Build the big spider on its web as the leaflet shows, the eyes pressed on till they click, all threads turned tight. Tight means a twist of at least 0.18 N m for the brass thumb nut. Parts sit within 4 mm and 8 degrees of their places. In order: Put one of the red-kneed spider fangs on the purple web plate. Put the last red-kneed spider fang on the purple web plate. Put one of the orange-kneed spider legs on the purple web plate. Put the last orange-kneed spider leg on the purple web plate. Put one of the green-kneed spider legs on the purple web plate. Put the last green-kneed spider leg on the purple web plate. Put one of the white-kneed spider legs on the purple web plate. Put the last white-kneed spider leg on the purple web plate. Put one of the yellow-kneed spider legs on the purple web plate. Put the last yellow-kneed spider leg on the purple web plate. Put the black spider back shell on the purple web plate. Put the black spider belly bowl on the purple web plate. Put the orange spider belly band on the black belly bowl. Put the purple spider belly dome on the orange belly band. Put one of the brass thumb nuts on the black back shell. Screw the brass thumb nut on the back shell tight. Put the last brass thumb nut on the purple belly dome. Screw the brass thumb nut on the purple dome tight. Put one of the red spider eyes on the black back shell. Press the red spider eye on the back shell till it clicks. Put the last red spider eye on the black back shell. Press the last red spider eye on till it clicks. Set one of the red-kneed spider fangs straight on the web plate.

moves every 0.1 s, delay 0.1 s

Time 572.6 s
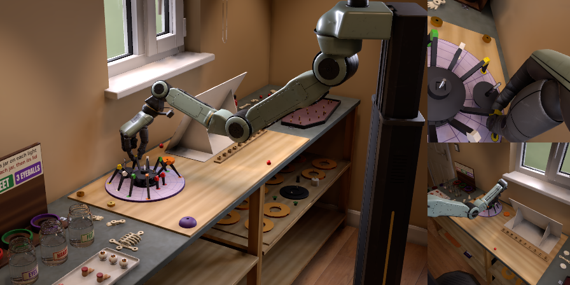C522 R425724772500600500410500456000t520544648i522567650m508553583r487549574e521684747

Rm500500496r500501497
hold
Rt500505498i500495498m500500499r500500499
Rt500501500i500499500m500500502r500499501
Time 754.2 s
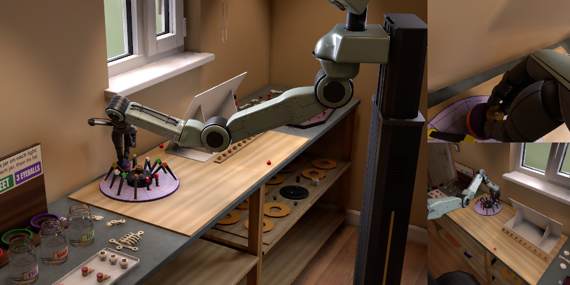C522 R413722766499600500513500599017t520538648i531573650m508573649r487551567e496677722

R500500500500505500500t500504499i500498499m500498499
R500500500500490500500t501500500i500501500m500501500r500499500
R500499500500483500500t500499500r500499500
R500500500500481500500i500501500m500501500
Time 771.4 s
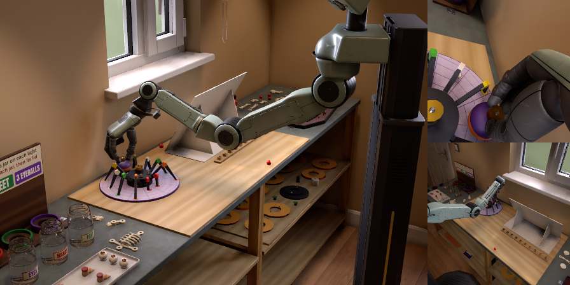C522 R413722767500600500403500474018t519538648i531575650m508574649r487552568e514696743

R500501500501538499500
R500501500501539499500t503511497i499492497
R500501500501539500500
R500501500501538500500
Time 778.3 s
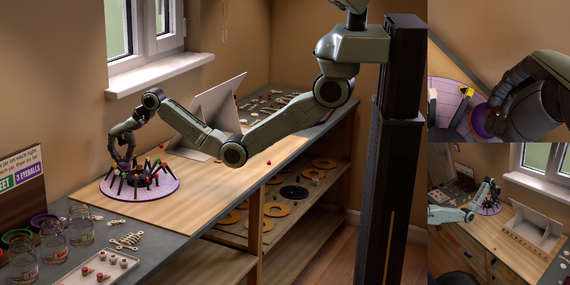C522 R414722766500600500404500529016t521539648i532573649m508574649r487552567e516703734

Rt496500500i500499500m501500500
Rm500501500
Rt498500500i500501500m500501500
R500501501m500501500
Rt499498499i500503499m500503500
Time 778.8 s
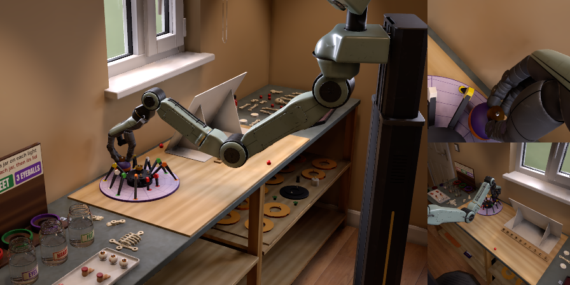C522 R413722766500600500404500530019t518537649i532574650m508576649r487552567e516703734

Rt500493499i499507499m500507500r500499503
Rt501492500i499509500m500507501r500499506
Rt502495501i499507501m500504501r500499506
Rt501499501i499502501r500499507
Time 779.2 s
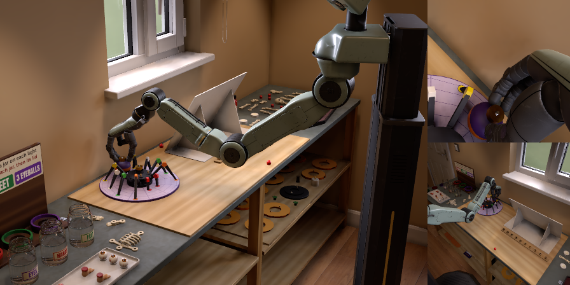C522 R413723767500600500405500530033t518530648i531582649m508583649r487550572e516703735

Rt501501500m500499500r500499506
Ri500498500r500498505
Rr500499503
hold
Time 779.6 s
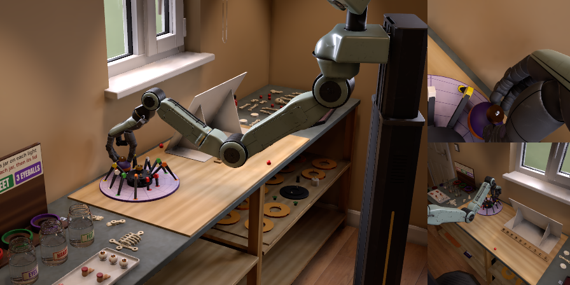C522 R413723767500600500405500530032t519530648i531581650m508582650r487548579e516703734

hold
R500499500500506500500t500502500i500498500m500498500
R500499500500512500500t501504500
R500500499500509500500t502517496i499492498m500492497r500500497
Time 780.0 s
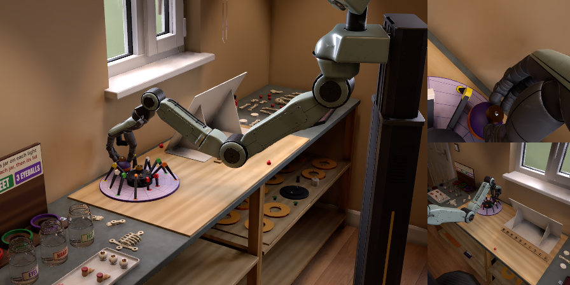C522 R413722767500600500408500540028t520533648i531579650m508580650r487549579e516703733

Rt500501500i500498500m500498500r500500501
Rt499496501i500496501m500496501r500500501
Ri500503501m500495502
Rm500491500
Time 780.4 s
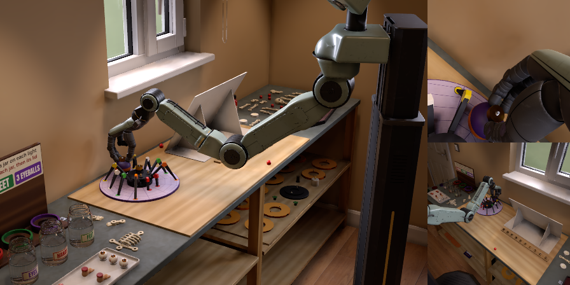C522 R413722767500600500409500540025t519532649i531577650m508575650r487549580e516703733

Rt501514497i499493498m500495497r500500499
Rt503530490i498483495m500489493r500500496
Rt505542482i497477492m499483490
Rt504533487i498483494m499485493r500500496
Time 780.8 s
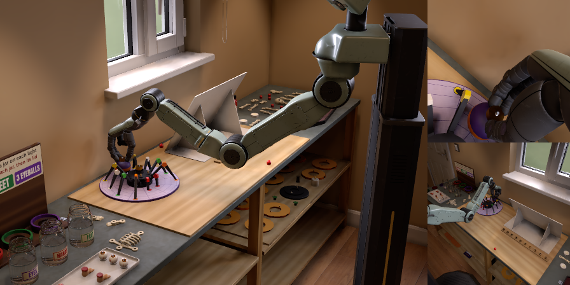C522 R413722767500600500409500540016t519539647i530574649m508573648r487549576e516703733

Rt504526491i498486495m499488495r500500497
Rr500500497
Rr500500497
Ri498485495m500489495r500501497
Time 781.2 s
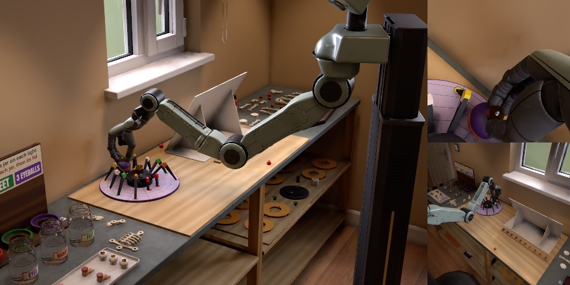C522 R413722767500600500409500540016t519538648i531574649m508573649r487549572e516703733

hold
Rr500501497
hold
hold
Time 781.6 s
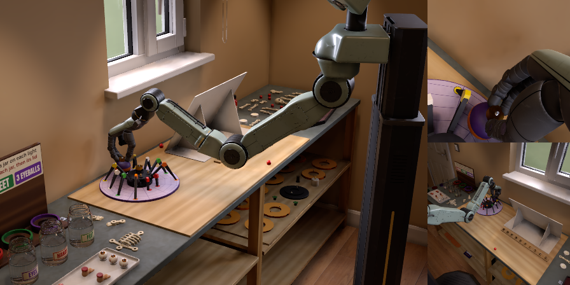C522 R413722767500600500409500540016t519538648i531574649m508573649r487550569e516703733

Rr500501498
Rt505528489i497484495m499488495
R500500499500501500500r499502499
R500500499500507500500t506532487i497482494m499486494
R500500499500514500500t505526490i497485494m500489495
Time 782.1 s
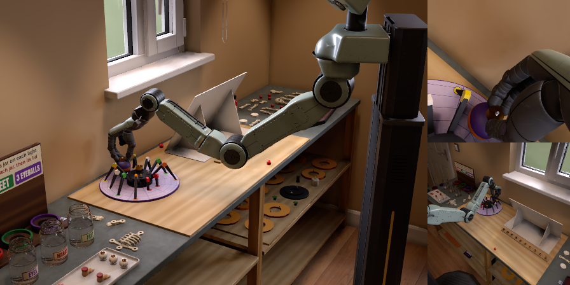C522 R413722767500600500412500547016t518538648i532574650m508573649r486552567e515703732

R500500499500517500500t506530488i497483494m499487494
R500500499500517499500t508534486i496482493m499484493
R500500500500518499500t510538483i496480492m499482491
R500500500500518500500m499481491
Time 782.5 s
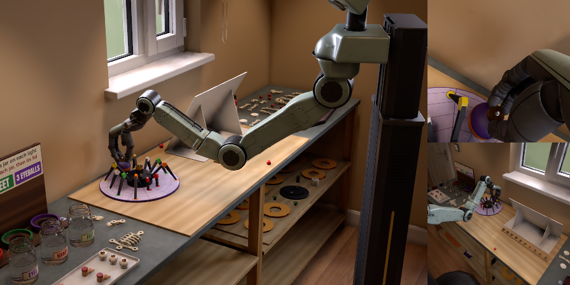C522 R413722766500600499425500566016t514539647i531572649m508574649r486552568e513702728

R500500500501518500500t513538483
R500500500501516499500t515538483
R501500500500510499500
R500500501
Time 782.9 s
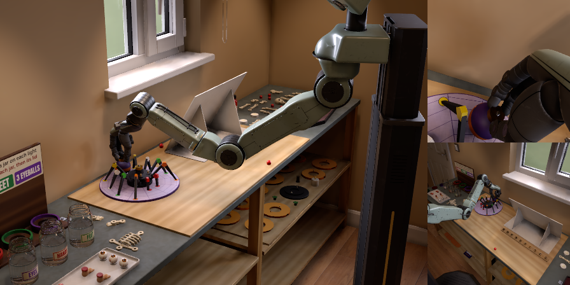C522 R413722766500600500441500580014t513539647i531572649m507573649r486552568e511700726

R500500501500501500500
R501500501500501500500t517538483
hold
hold
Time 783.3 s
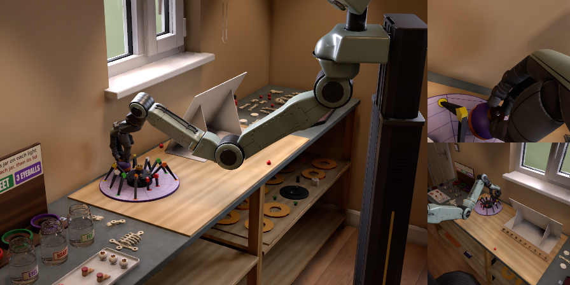C522 R413722766500600500441500581014t514539647i531572649m507573649r486552568e511700725

hold
R500500501500508500500
R500500501500515500500i496480491m500483492
R501500501500518500500
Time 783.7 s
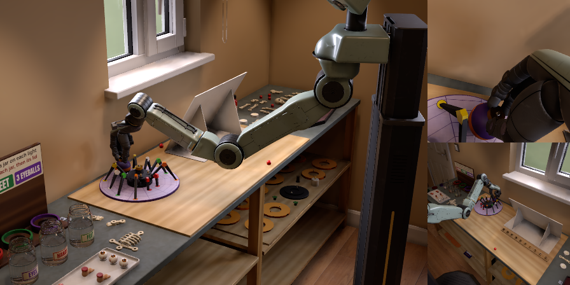C522 R413722766499600500452500588014t517540647i531571649m506574649r486552568e510699724

R501500501500518500500
R502500501500518499500
R502500502499519499500t516537483i496482493m501481492
R502500502499519500500
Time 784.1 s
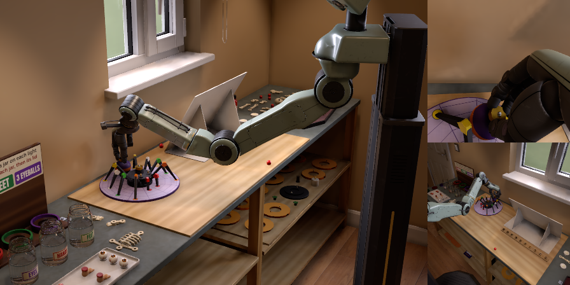C522 R413722766500600500473500596013t514540647i531570648m507575649r486552568e505693722

R502500501500517500500
R502500500500511499500t518538482m499480491
hold
R502500500499502500500
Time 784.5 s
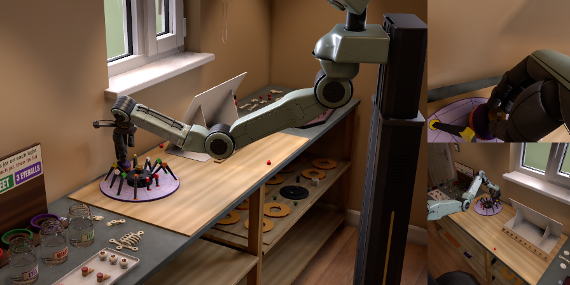C522 R413722766500600500488500599014t514540647i531570649m508575649r486552568e502689722

hold
Rt519538482i496482492
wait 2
R502501501499498500500t520532486i497485493m500485494
R502501501499494500500t519525490i497488495m500488496r500500499
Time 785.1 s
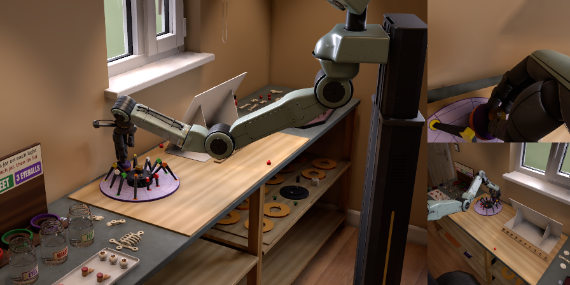C522 R413722766499600500486500599014t516539647i531570649m508575649r486552568e503690722

R502501500500493499500t516519494i498492497m500492498
R501501500500494499500t510513496i498494497m500494498
Rt502504499i499497499m500498499r500500501
Rt498500500i500499500m500500499r500500501
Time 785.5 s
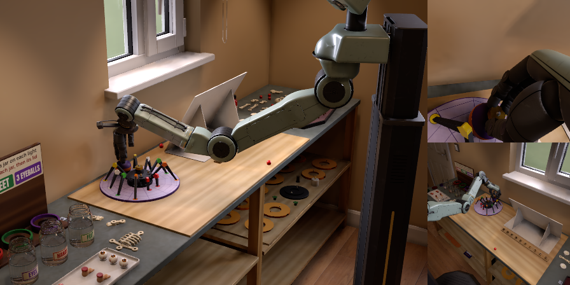C522 R413722766500600500477500597016t519539648i531572649m508576650r486552567e504692722

Rt498500500i500499500
Rt499500500i499500500m500501500
Rt500500499i499501499
Rt500497499i499503499m500503500
Rt501493500i500507500m500507500r500498503
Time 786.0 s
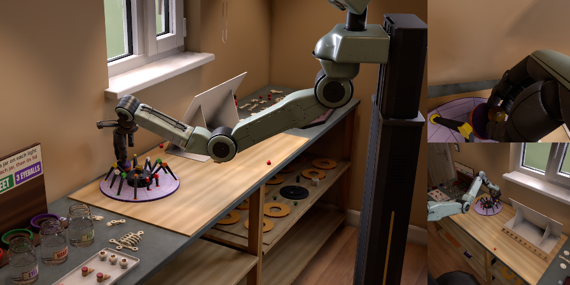C522 R413723766500600500478500598020t517536647i531574649m508578649r486552568e504692722

Rt502493501i499509501m501508500r501497507
Rt502496501i499509501m501504500r501497508
R500499500i500503501m500499501r501499507
Ri500499500m500497500r500500505
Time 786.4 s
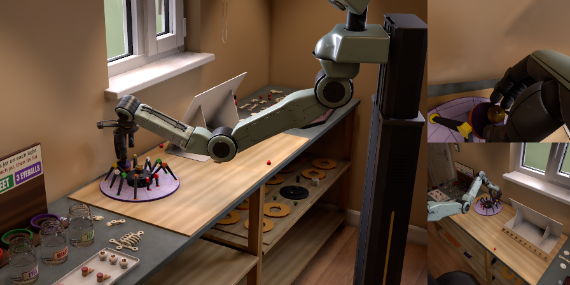C522 R413723766500600500478500598034t519530648i531583650m508583650r487549577e504692722

hold
Ri500499500m500499500r500500502
R500500500
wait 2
R500498500
R500495500
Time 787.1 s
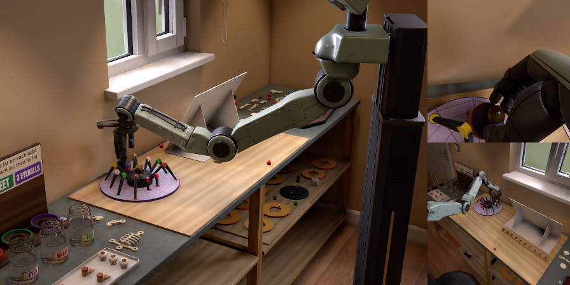C522 R413722766500600500478500598032t519530648i531582650m508582650r487549579e504692722

R500489500
R500486500
R500490500
hold
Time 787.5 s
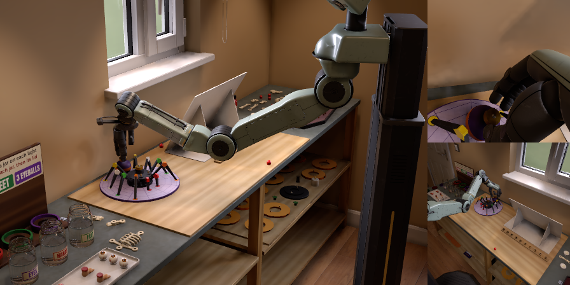C522 R413718766500600500478500598032t519530648i531582650m508582650r487549579e503690722

hold
hold
Rt500496502i499506502m500495497
Rt500483503i497521503m498480483
Rt501469502i496534501m499472463
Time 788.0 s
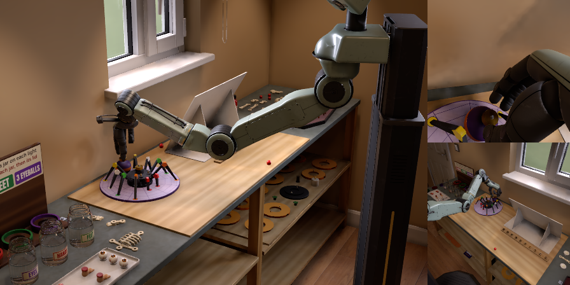C522 R413718766500600500478500598035t519528649i530585651m508578648r487549579e503690722

Rt501465498i493533497m500479451
Rt501473496i493522495m502491460
Ri493510497m501498481
Rm500499493
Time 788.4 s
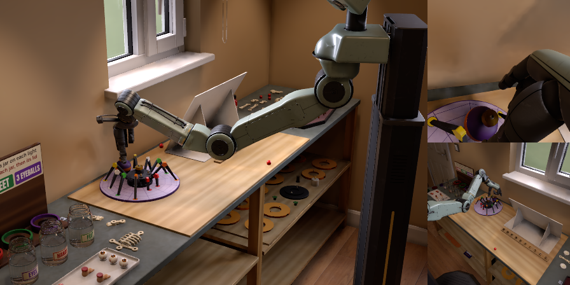C522 R413718766500600500478500598081t520488648i521624649m508552593r487549579e503690722

Rm500500497
R501500501t500501500i500499500
R503500504500502500500t500505501i500497501
R506499508501505499500t500508501i500495501
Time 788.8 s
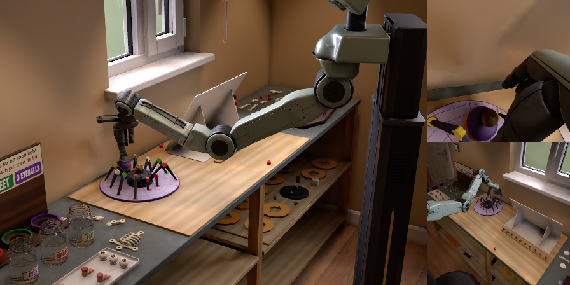C522 R414718767500600500478500598080t520488648i519621650m508552590r487549579e503690723

R508499510502506498500t500510501i500493500
R509499512502506498500t499510500i500491500
R512499516502506498500t499511500i500490499
R516499521502506497500t500511500i500490500
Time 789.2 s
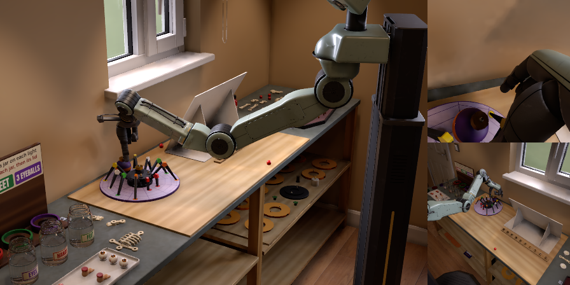C522 R417717772503600502487498599062t520500649i520611650m508552590r487549579e503690724

R517500523503506496500t500510499i500490496
R518499524503506497500t500510493i500490491
R518498526502503497500t501511485i501490485
R518497528502501497500t502510483i502491485
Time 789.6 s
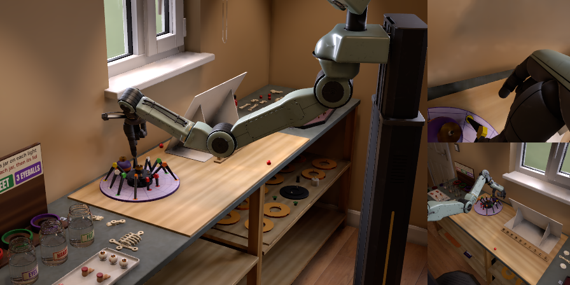C522 R426717783508600506495495600038t520517642i520594641m508552590r487549579e505691729

R519496530502499497500i502491490
R518497529502498498500t501505493i502491495
R517497530501497499500t501507497i502490499
R516497531500496499500t501509499i501495500
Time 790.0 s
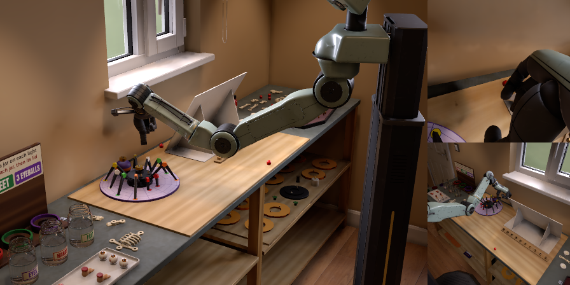C522 R434716795511599508493493600025t522524629i523584630m508552590r487549579e509694735

R515498532500496500500t500508500i500496500
R514500532500496500500t500504500
R513502533500496501500t500501500
R511503533499496502500t500501500
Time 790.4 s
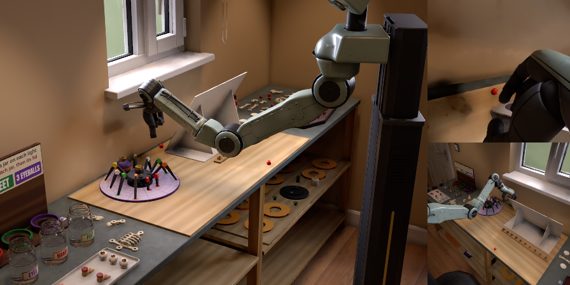C522 R440715809511599508487493599014t522532629i523579630m508552590r487549579e514696743

R509506533498498502500t500499499i500498499m500500499
R506510533498500502500t500502499i500496499m500500497r500500498
R505513532498501503500t500500499i500500501m500501500r500499500
R504515531498502504500t500501501i500502501m500500501
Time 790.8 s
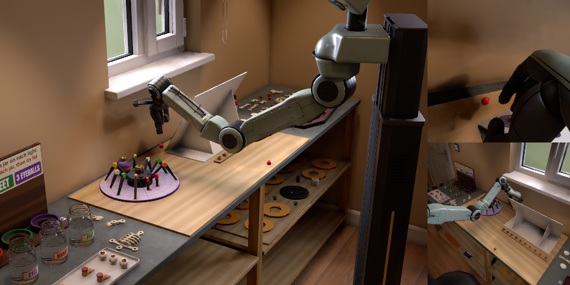C522 R444719825507600505485496599012t522533628i523577630m508552588r487549578e517694751

R502517527498504504500t500500501
R501518523498505503500r500500501
R500519520499506503500
R500520517499506503500
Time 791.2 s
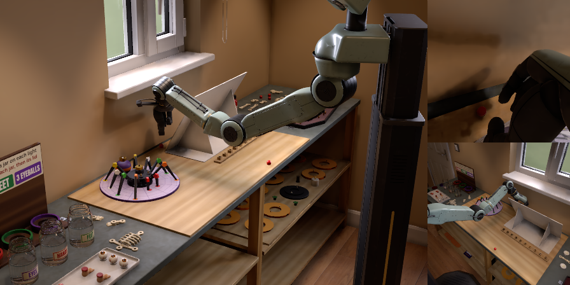C522 R445727836503600501492499600013t522534629i523579631m508552590r487548580e518690757

R499516512499504502500
R499513507499503502500
R499511504
R499510503500502501500
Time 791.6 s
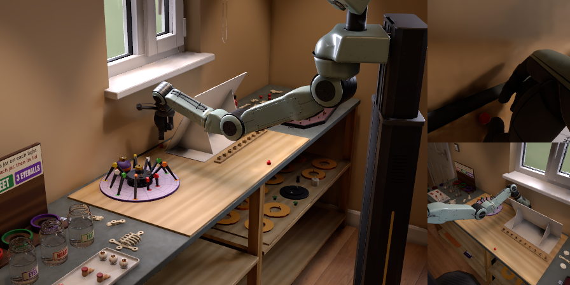C522 R444733840500600499497501600013t522534629i523579631m508552590r487548580e518688759

R500506502
hold
hold
hold
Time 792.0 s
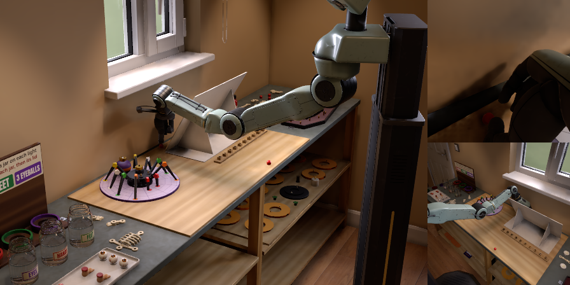C522 R444736841500600499499501600013t522534629i523579631m508552590r487548580e518687759

hold
R500507500
R500514500
R500515500
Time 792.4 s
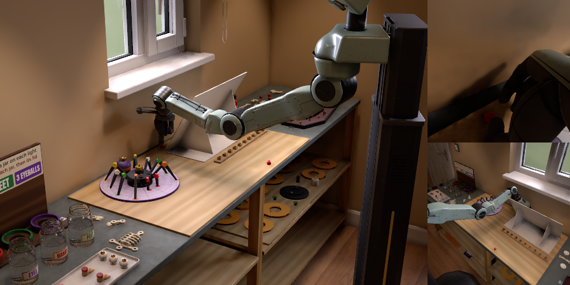C522 R444739841500600499499501600013t522534629i523579631m508552590r487548580e518688759

R500512500
R500508500
R500505500t500502500i500498500
R500503500t500505500i500495500
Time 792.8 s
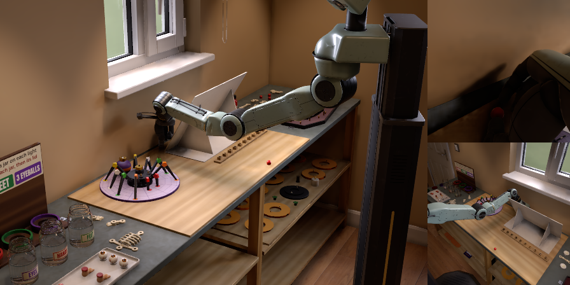C522 R444743841500600499499501600013t522534629i523579631m508552590r487548580e518688759

Ri500495500
Ri501495500
Ri501495500
Rt500501500i501495500
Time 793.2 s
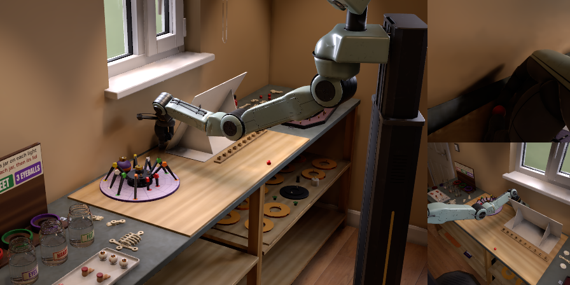C522 R444743841500600499499501600004t522538629i524572631m508552590r487548580e518688759

Rt500502500i500495500
Rt500499499i500499499
Rt500501498i500498498m500500498r500501498
Rt501504497i501496497m500499496r500500496
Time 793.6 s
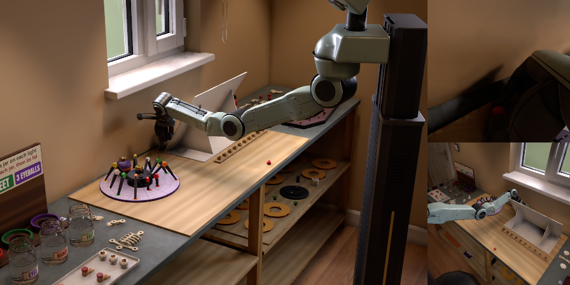C522 R444743841500600499499501600004t522538629i524570631m508552589r487548579e518688759

hold
Rt501506498i501494498m500500496r500500496
Rm500500496r500500497
Rm500500496r500500497
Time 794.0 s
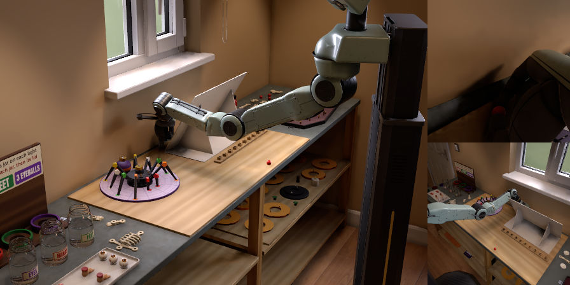C522 R444743841500600499499501600002t523539628i524569631m508552584r487548574e518688759

Rm500500496r500500497
Rm500500496r500501497
Rm500500496r500501497
R500498500
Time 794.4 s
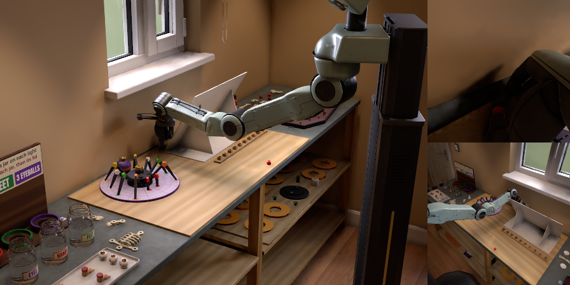C522 R444743841500600499499501600002t523539628i524569631m508552579r487549571e518688759

R500493499m500501498r500501497
R500486498
R500477490
R499470481500499500500m500502499r499502499
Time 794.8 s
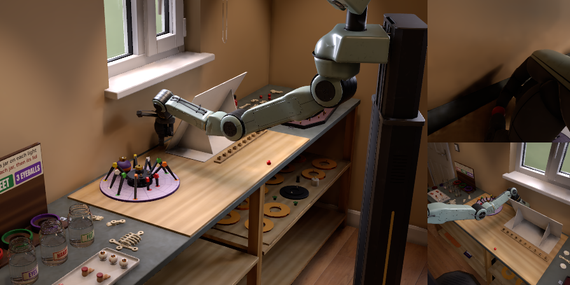C522 R444735838499600500498500600003t523539628i524569631m508553577r487550568e518689758

R498471468500498499500
R497474457500497499500
R497479448500496499500
R497483441500496499500
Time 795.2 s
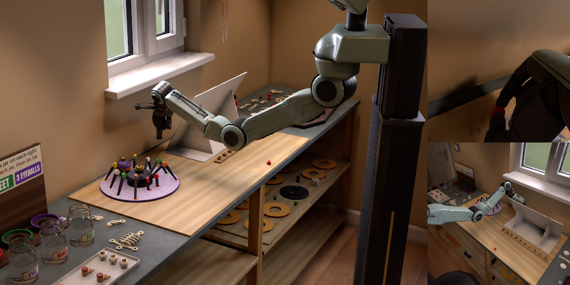C522 R443725822499600500494500600004t523539628i524569631m508554576r486552567e518697749

R496487436499496499500
R496490434499495499500
R496493434499495499500
R496496433499496499500
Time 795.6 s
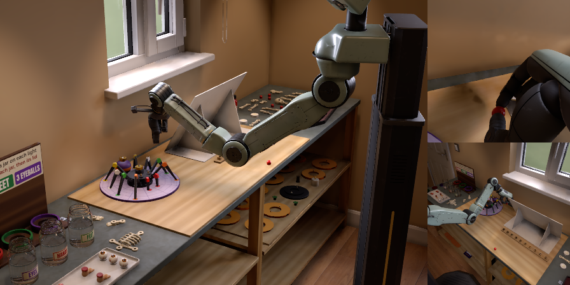C522 R441720794499600501487499599004t523539628i524569631m508554576r486552567e519705735

R496499433499495499500
R496502434499495499500
R497505438499495499500
R497508445499495499500
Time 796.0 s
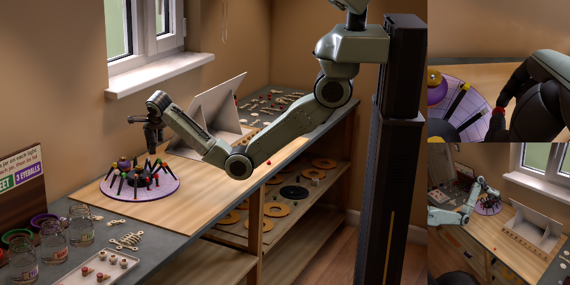C522 R439721762500600501479499598004t523539628i524569631m508554576r486552567e520711721

R498510458499496500500
R499512473
R499510487
hold
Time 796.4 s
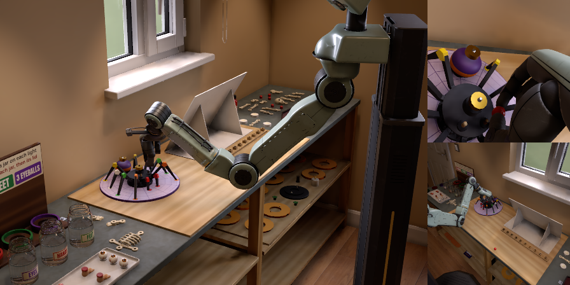C522 R438725752499600500477500597004t523539628i524569631m508554576r486552567e522714714

R500501499
hold
hold
R500503500
R501508499499499501500
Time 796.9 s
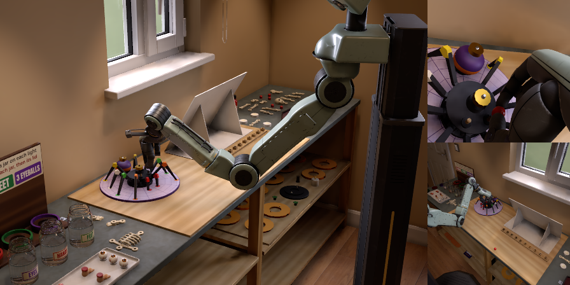C522 R438725752500600500477500597004t523539628i524569631m508554576r486552567e522714714

R501509498
R500507499
R500504500
R501502501
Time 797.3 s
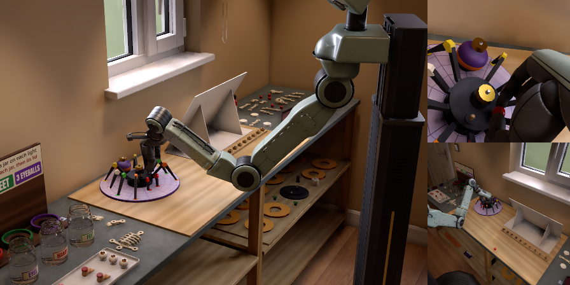C522 R438729751499600499476501597004t523539628i524569631m508554576r486552567e524715714

R501501501
R499501501
R498500500
R498500499
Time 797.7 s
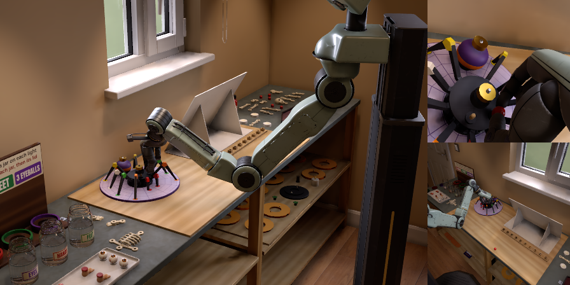C522 R438729752499600499476501597004t523539628i524569631m508554576r486552567e524715714

R500500498
R502500498t500505499i501494497
hold
R501500501
